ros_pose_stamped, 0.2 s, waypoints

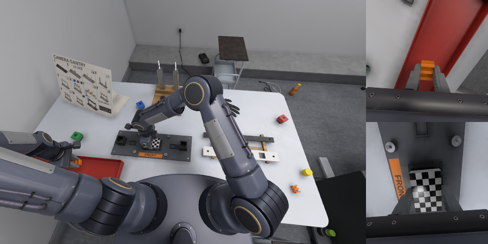R 372 175 48, 0 0 -100, 100 -9 0, 53. L 243 505 98, 0 0 -100, -97 -26 0, 23. Base. Head 0 58. Camera 42 3 786, 53 0 -85, 0 -100 0
right_pose: {position: {x: 0.3716, y: 0.1755, z: 0.0478}, orientation: {x: -0.737, y: -0.676, z: 0.002, w: 0.001}}
right_gripper: {position: 0.0530}
left_pose: {position: {x: 0.2426, y: 0.5053, z: 0.0983}, orientation: {x: 0.793, y: -0.610, z: 0.001, w: 0.002}}
left_gripper: {position: 0.0231}
base: {forward: 0.0000, left: 0.0000, turn_left: 0.000}
head: {pan: 0.002, tilt: 1.011}

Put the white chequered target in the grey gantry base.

right_pose: {position: {x: 0.3720, y: 0.1752, z: 0.0466}, orientation: {x: -0.738, y: -0.675, z: 0.001, w: 0.001}}
right_gripper: {position: 0.0400}
left_pose: {position: {x: 0.2425, y: 0.5054, z: 0.0982}, orientation: {x: 0.793, y: -0.610, z: 0.001, w: 0.002}}
left_gripper: {position: 0.0105}
base: {forward: 0.0000, left: -0.0001, turn_left: 0.000}
head: {pan: 0.002, tilt: 1.009}
